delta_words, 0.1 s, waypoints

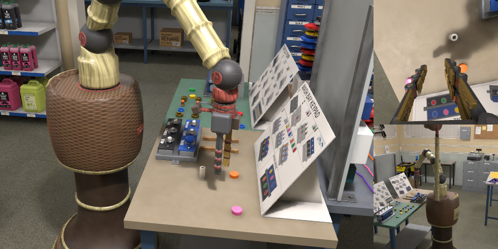R 112 585 951, 0 100 1, 30 -1 95, 41. Base. Camera 1498, 1 43 90, 100 -2 0

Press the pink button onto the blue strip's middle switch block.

R right 31 down 12 near 75 tipnear 1 cw 3 B501500500
